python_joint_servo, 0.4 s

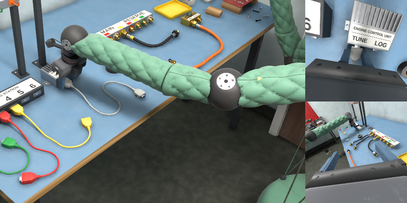R joints 4 25 41 142 -99 89 -11, 524 -426 277, 78 56 -30, 56 -82 -8, 110. L joints 73 3 -61 35 -119 76 -10, 1103 -5 21, 21 -16 -97, -61 -79 0, 30. Torso joints 626. Camera 834 1175 941, -3 -77 -63, -100 -4 9
right.servo_j([0.068, 0.432, 0.723, 2.479, -1.729, 1.547, -0.189])
right.gripper.move(0.110)
left.servo_j([1.282, 0.049, -1.073, 0.616, -2.085, 1.328, -0.177])
left.gripper.move(0.030)
torso.move(0.626)

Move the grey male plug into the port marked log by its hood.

right.servo_j([0.068, 0.432, 0.723, 2.480, -1.729, 1.547, -0.189])
left.servo_j([1.277, 0.063, -1.074, 0.643, -2.086, 1.335, -0.166])
left.gripper.move(0.000)
